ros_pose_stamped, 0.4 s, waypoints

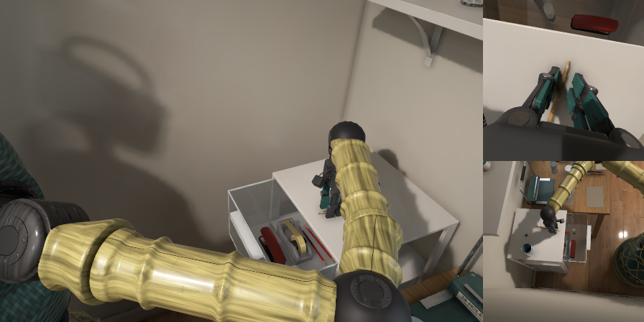R 603 -647 900, 0 0 -100, 80 60 0, 27. Camera -159 -700 1605, 73 32 -60, 40 -92 0
pose: {position: {x: 0.6030, y: -0.6470, z: 0.8999}, orientation: {x: 0.446, y: 0.895, z: 0.001, w: 0.002}}
gripper: {position: 0.0267}

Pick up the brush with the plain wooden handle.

pose: {position: {x: 0.6029, y: -0.6459, z: 0.8958}, orientation: {x: 0.447, y: 0.895, z: 0.001, w: 0.003}}
